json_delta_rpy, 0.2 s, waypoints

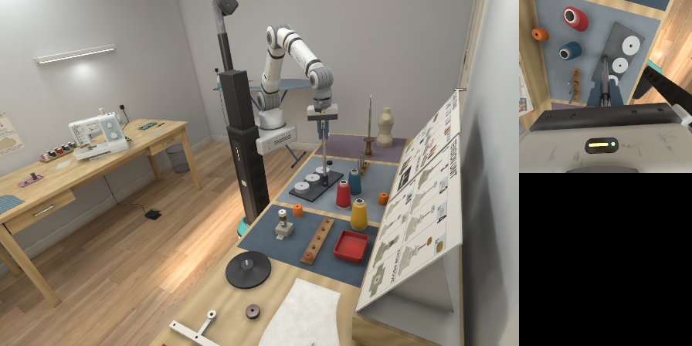R -109 -555 1047, 1 1 -100, -63 78 0, 13. Base. Camera -890 -1277 1493, 47 74 -48, 79 -59 -15

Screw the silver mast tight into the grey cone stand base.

{"arm": {"position": {"x": -0.1, "y": 0.1, "z": -6.3}, "rotation": {"roll": -0.2, "pitch": -0.1, "yaw": 0.0}, "grip": 0.00}, "base": {"forward": -0.2, "left": 0.0, "turn_left": 0.0}}
